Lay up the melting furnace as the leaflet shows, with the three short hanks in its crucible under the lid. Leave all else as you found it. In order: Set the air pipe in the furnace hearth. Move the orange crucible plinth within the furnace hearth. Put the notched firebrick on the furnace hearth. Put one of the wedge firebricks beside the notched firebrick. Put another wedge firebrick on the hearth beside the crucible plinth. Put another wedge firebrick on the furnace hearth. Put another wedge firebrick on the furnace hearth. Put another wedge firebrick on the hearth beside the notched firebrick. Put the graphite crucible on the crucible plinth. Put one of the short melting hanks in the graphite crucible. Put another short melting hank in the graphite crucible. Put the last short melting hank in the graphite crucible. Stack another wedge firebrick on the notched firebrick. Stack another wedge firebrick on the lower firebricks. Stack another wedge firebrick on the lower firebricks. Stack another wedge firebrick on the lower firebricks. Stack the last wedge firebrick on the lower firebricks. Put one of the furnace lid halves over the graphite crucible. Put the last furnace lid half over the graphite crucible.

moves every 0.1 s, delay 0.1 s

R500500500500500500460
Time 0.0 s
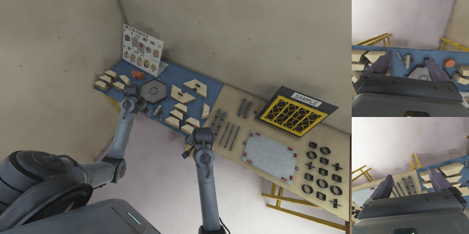C566 R528683285500600500418500558094e535649197 L448694344500600500418500558094e435652255

R501500499500500500460 L502499499
R502500496500500500460 L504498497502500499500
R505504487 L512499491505500496500
R510510476 L523499482508500494500
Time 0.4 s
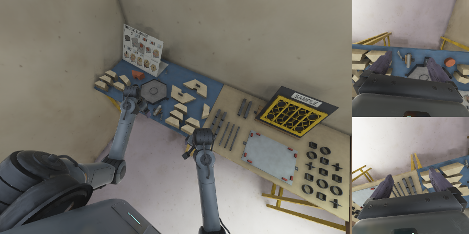C566 R529683282500600500418500558080e535650194 L450694342503600504418500558094e437652251

R516522464500500500460 L534502473510500493500
R520534454500500500470 L542508467510500493500
R522543449 L545518462504500497500
R523547448 L545529460497500502500
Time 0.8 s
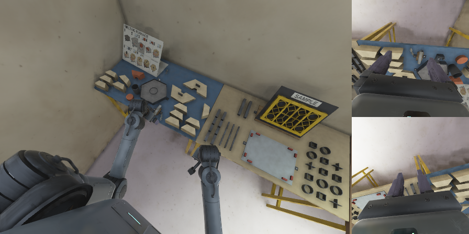C566 R538697263500600500418500558036e536652173 L468698328511598515418500557094e437652234

R523547449 L539535463492500505500
R523546449500499500500 L531536467489500507500
R520541454 L521527477491500506500
R516534463 L511514489495500504500
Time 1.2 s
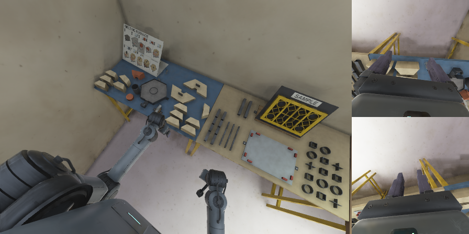C566 R548717241500600500418500557036e532650153 L482712314501600503418500557094e431652238

R511523475 L504506496
R506512487 L502502499499500500500
R502504496
R501501499
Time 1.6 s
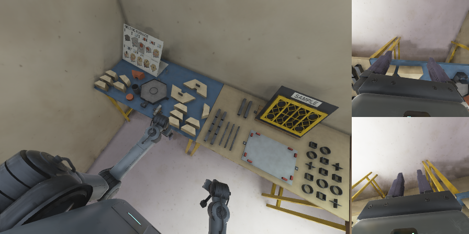C566 R551724234500600500418500557036e529649148 L483713313500600500418500557094e431652239

hold
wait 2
R500500500 B501502500
B503507501
B506513502
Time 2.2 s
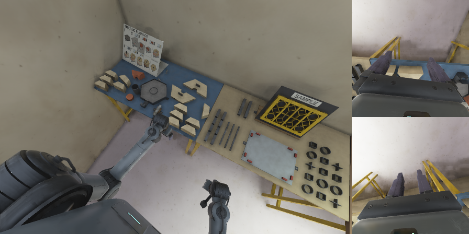C566 R551724234500600500418500557036e529649149 L483714313500600500418500557094e431652240

B509520502
B512527503
B515533504
B517538504
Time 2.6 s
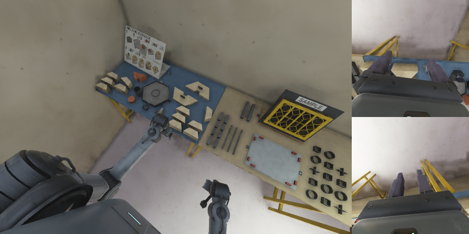C566 R545725238500600500418500557036e523650155 L478715317500600500418500557094e425654245

B519543505
B521548505
B524552506
B525555506
